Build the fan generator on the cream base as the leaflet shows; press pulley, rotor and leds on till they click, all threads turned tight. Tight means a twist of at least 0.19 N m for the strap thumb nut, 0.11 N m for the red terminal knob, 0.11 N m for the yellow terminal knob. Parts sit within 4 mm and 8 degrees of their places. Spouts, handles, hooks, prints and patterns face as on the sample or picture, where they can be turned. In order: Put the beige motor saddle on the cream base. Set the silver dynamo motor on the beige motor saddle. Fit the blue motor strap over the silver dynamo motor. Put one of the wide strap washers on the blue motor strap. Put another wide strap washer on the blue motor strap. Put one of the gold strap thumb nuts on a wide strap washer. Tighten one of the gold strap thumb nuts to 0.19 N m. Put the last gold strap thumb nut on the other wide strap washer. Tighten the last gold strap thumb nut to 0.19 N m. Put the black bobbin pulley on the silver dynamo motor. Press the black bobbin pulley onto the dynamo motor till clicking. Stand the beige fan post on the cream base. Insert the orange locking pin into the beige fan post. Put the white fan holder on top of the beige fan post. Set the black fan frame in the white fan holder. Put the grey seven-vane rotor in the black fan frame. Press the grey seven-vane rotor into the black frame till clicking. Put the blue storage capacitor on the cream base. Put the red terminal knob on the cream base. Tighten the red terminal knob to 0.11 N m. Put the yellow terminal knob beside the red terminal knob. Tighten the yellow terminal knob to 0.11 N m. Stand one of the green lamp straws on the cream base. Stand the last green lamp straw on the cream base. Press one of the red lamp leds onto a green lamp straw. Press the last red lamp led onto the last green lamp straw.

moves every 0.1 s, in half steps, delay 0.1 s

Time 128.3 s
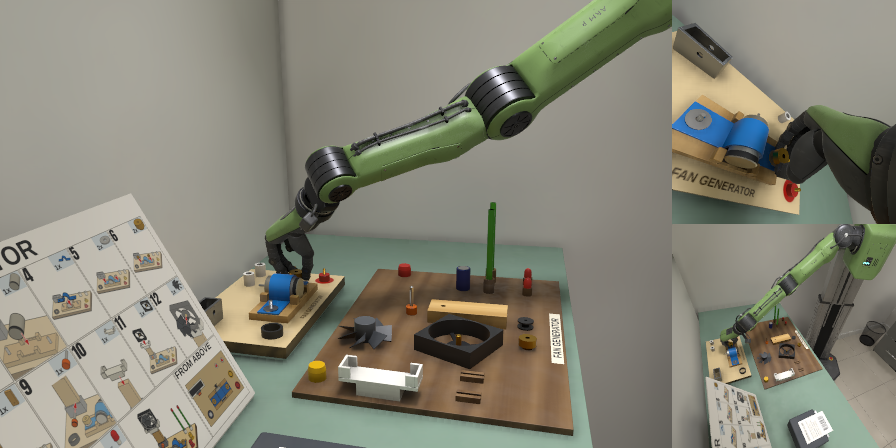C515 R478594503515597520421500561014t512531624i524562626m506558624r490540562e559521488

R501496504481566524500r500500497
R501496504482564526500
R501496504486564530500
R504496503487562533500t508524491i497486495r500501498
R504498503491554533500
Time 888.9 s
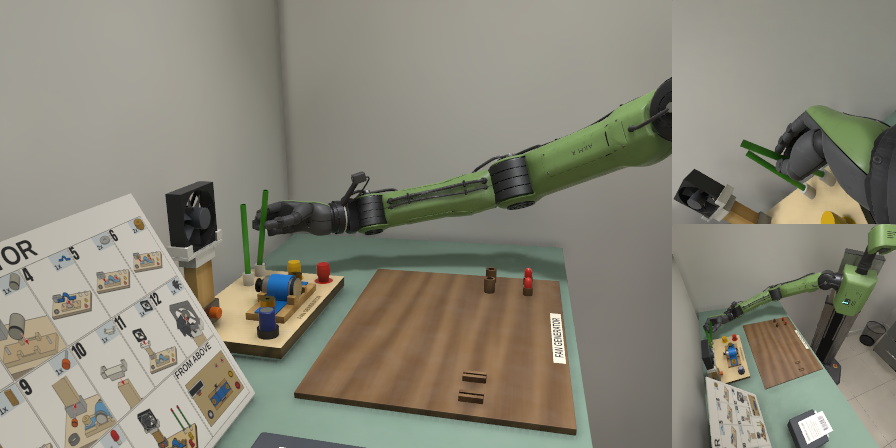C515 R464576523441501419419498559006t513537623i523557625m507559625r490544556e582564537

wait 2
R502500500
R500502502500502500500
R495502503
R493502507500506502500e495506491
R488502510498508502500
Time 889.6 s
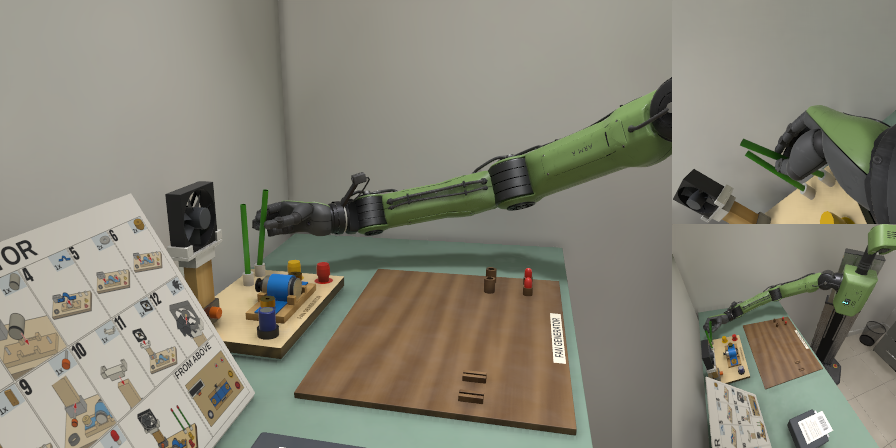C515 R463577524441501419419497559006t514537624i523557625m507559625r490544556e581566537

R488502510498508502500t503510497
R491504507500506502500
R493502507500504502500
R495502503500502500500
hold
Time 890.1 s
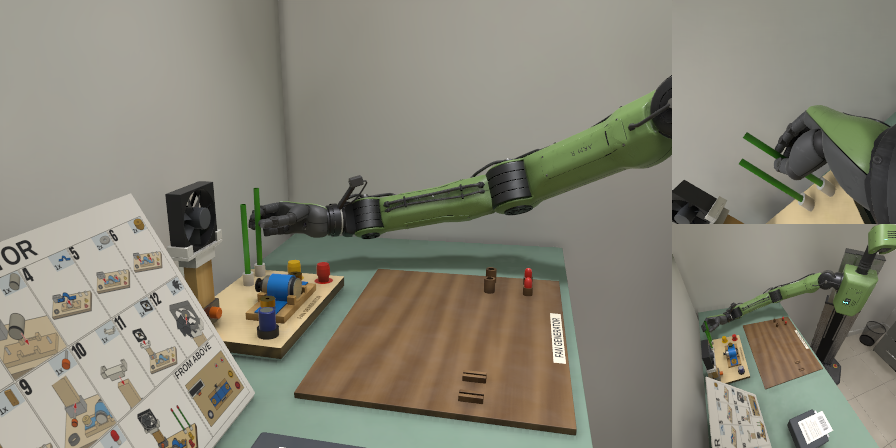C515 R461577526436499423423496564006t516537624i524558625m507558624r490544556e580566534

hold
R500504500500500500500
R498510498
R498516498500502500500
R498520500
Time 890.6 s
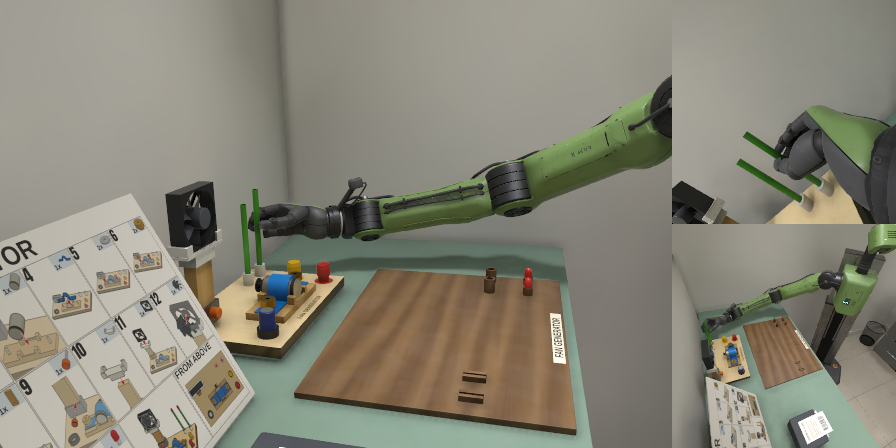C515 R460578526436499424424496564006t517537624i524558625m507558624r490544556e579567533

R500522500t499510497
R500520500
R500516500500500500500e499508494
R500512500500502500500e497504492
R500506500
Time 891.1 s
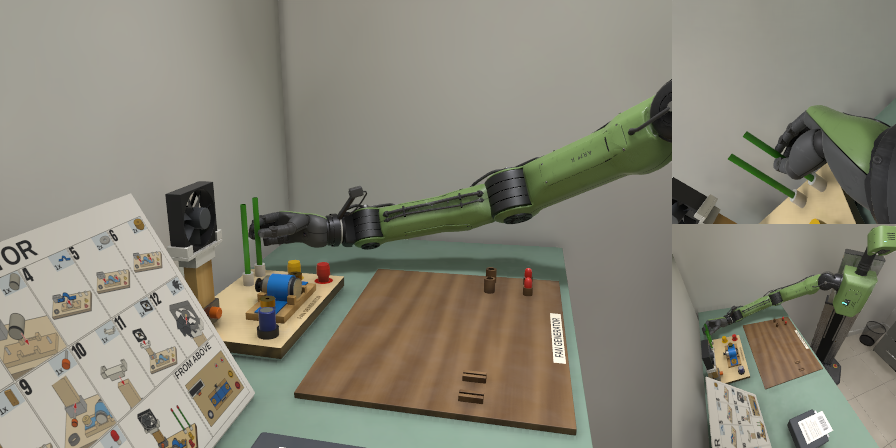C515 R460582526435498424424496565006t516537624i524559625m507558624r490544556e579569531

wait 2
R500504500t499508497m499495498
R500502500500500500500t500503499i500499499m500498499
Rt500499500i500501500m500501500
Rt500498500i500502500m500502500
Rt500497500i500503500m500503500
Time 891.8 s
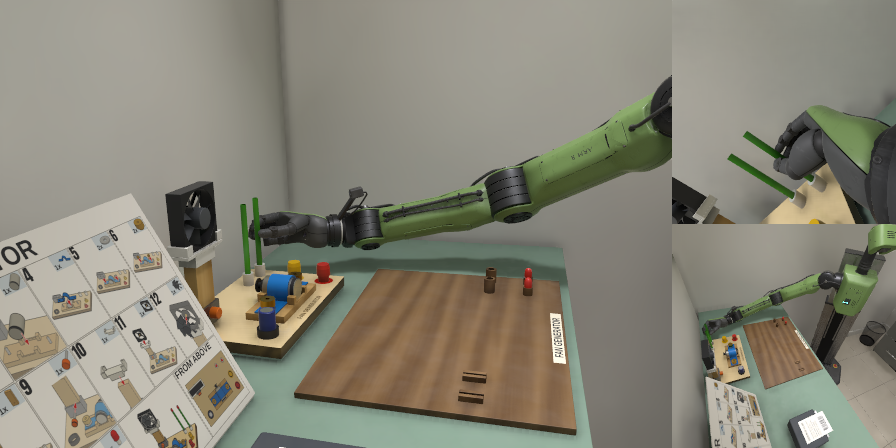C515 R460582526435498424424496565008t517536624i524560625m507559625r490544556e579569531

Rt500496500i500505500m500504500
R500498498t499494500m500505500r500498504
Rr500499505
Rt499497500r500499505
Rm500501501r500499505
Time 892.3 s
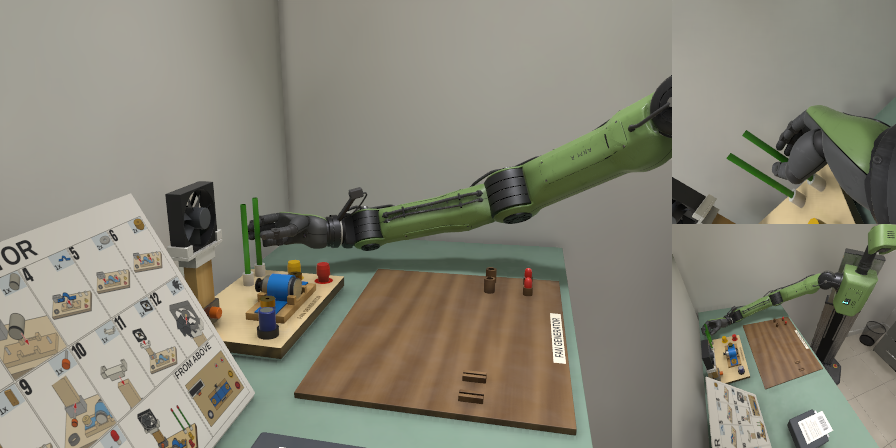C515 R460582526435499424424496565020t516529624i524565625m507565624r490542560e579569531

Rr500499505
Rr500499504
Rt499499500r500499503
hold
R504498503500498500500
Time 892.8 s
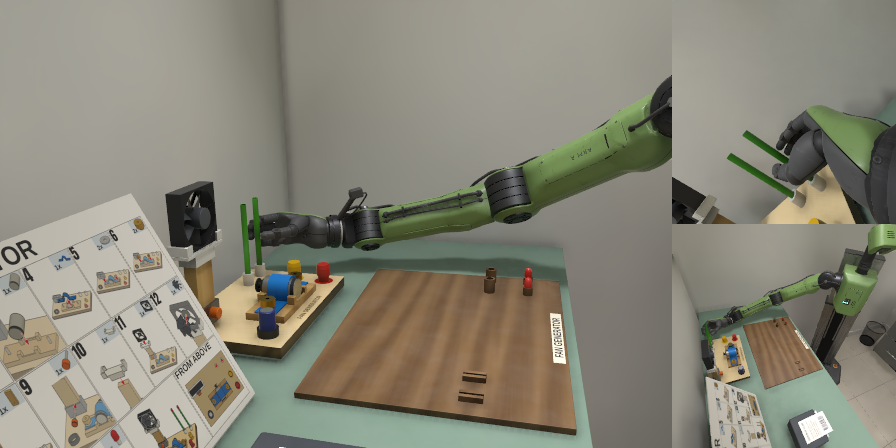C515 R460582526435498424424496565021t515528624i524565625m507565625r490540566e579569531

R518496517504494501500
R533494527510486499500
R538494515520482503500
R533494493527482506500
R529498478533480509500
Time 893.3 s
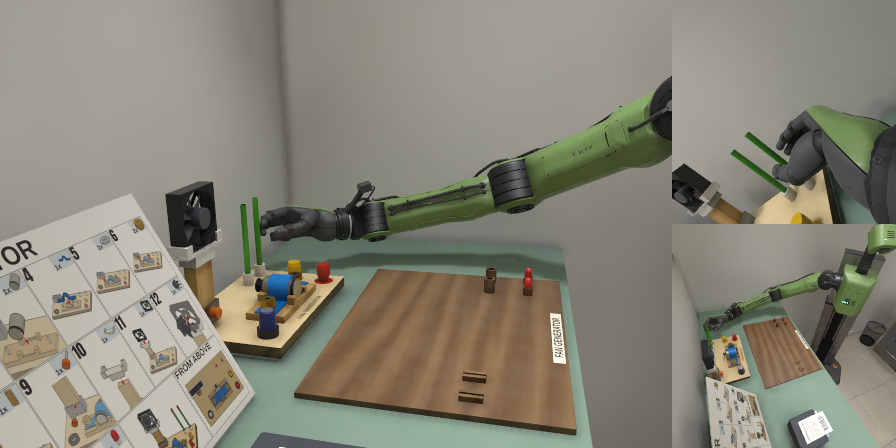C515 R467581529444507418418487555022t515528624i524565625m507565625r490540566e582565537

R530498474535480509500
R532498476533480509500
R532496476531478508500
R532498474531478508500
R530498474531478508500
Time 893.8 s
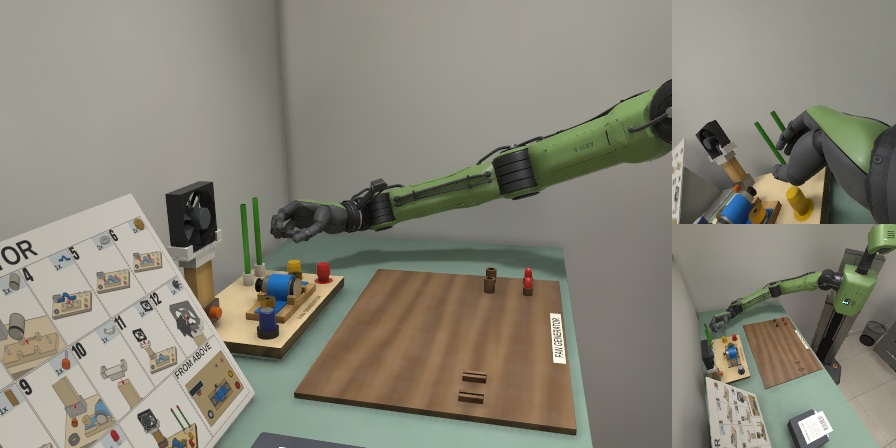C515 R476582521459531414411465530022t515528624i524565625m507565625r490540566e585559542

R532498472531478510500
R532496472531476510500
R532496472529476510500
R532498472529476510500
R534498472529474512500
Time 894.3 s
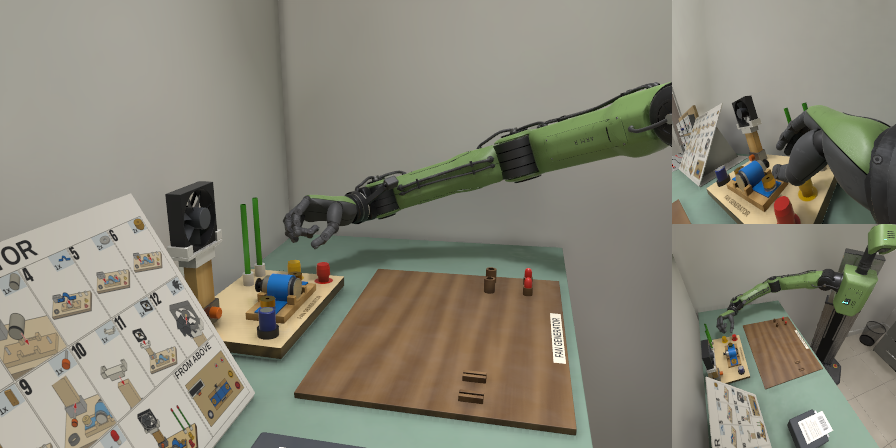C515 R484582515472548417411454503022t515528624i524565625m507565625r490540566e587552547

R534498472527472512500
R534500471525472512500
R534500471524472514500
R534498471524470514500
R537498469522470513500
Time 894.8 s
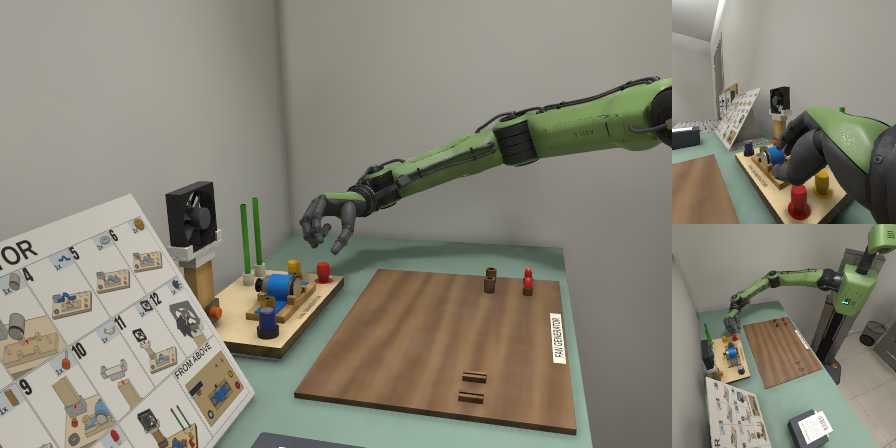C515 R494583507486566426422447467022t515528624i524565625m507565625r490540566e586544549

R537500469520470513500
R537500469520470515500
R539500469518468515500
R539500467518468515500
R539500467516468514500
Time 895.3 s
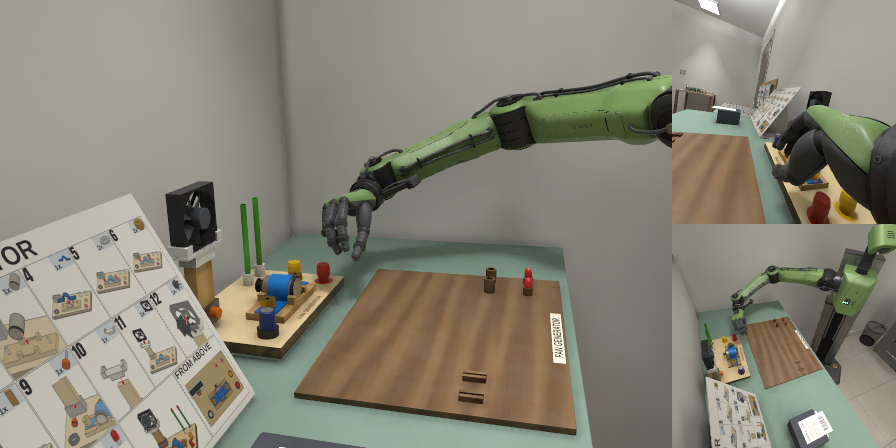C515 R503584500495576435440446442022t515528624i524565625m507565625r490540566e584536549

R541500467514466516500
R541500467512466516500
R541500465512466516500
R543502466510466516500
R543502466510464516500
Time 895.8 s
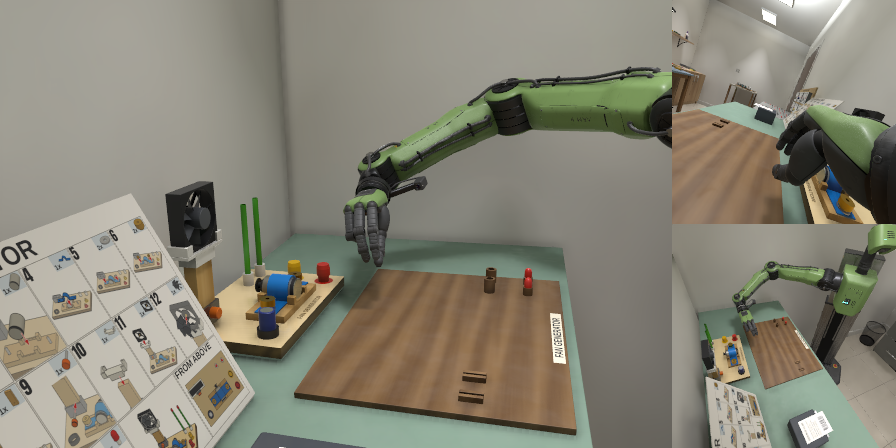C515 R514584492502582443469447421022t515528624i524565625m507565625r490540566e581528548

R543500466508464515500
R543500466508464515500
R543502466506466515500
R543502466506464515500
R543500466506464515500
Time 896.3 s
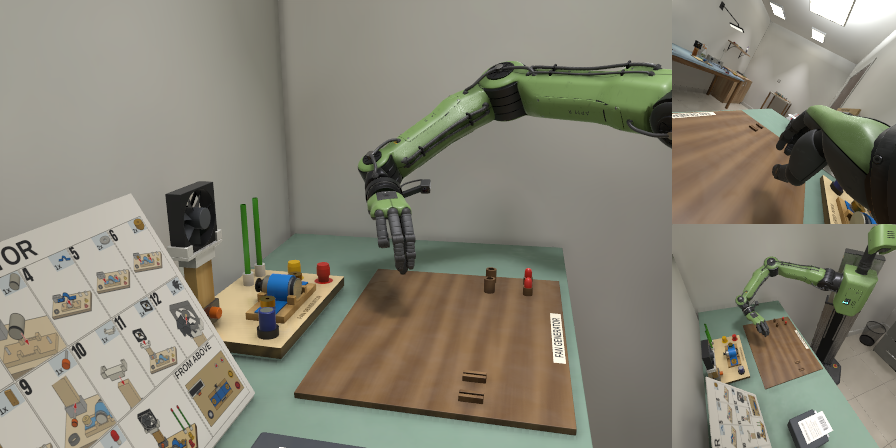C515 R526585483507587451506451413022t515528624i524565625m507565625r490540566e577521544

R543500466504464515500
R543502466504464515500
R543502466504464515500
R543502466502464514500
R543502466502464514500
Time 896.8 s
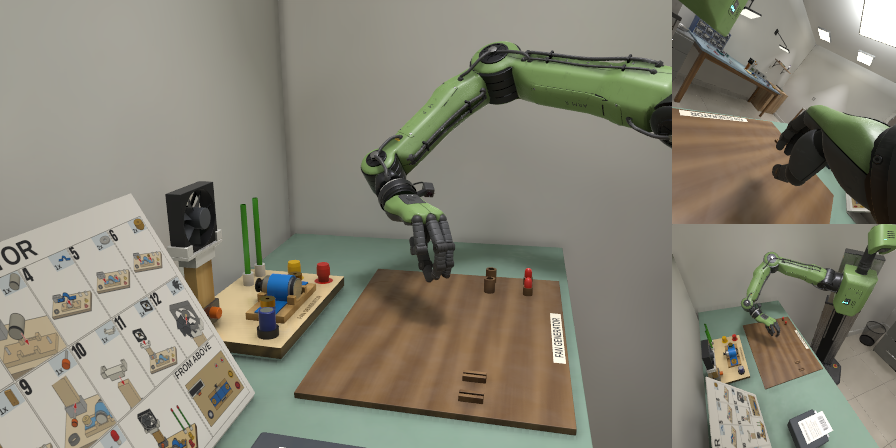C515 R536586475510589457537456418022t515528624i524565625m507565625r490540566e572512538

R541502467502464514500
R541500467502464514500
R541502467500464514500
R543502468500462514500
R541502467498464514500
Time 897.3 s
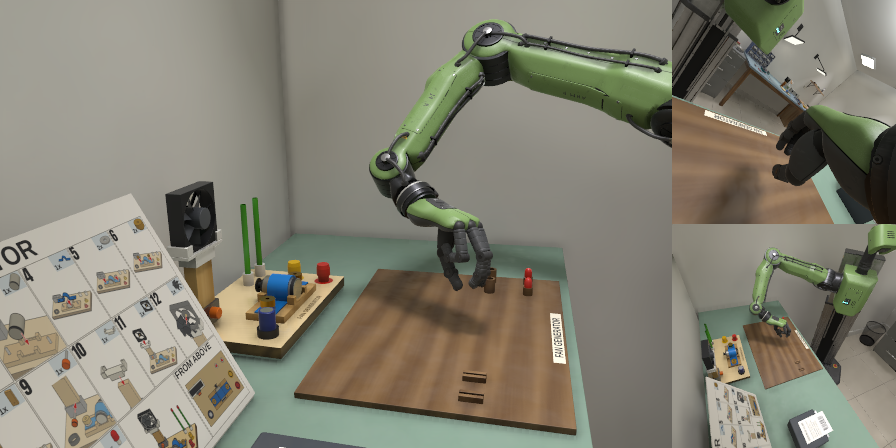C515 R547587466512591461567464435022t515528624i524565625m507565625r490540566e565503528

R541502467498464516500
R541502469498464516500
R540502471498464516500
R538502471496464516500
R538500473494464515500
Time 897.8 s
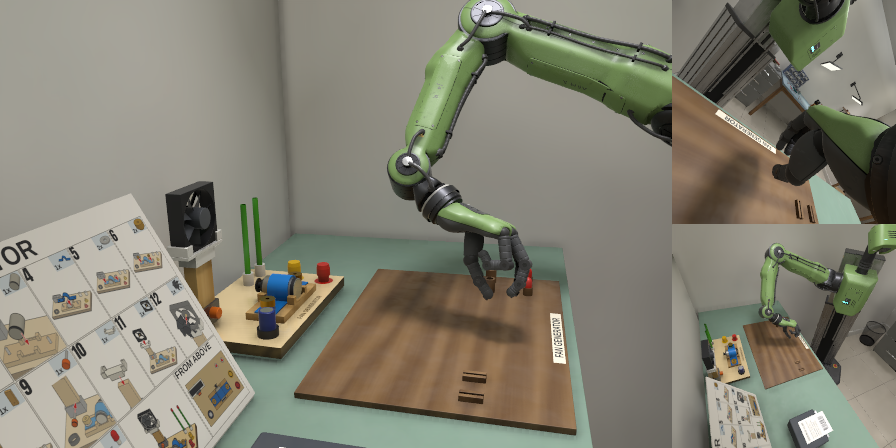C515 R557587458511592463588474461022t515528624i524565625m507565625r490540566e561493515

R536502475494466515500
R534500476494470515500
R529502482494474513500
R522502487495480509500
R513500494497488506500
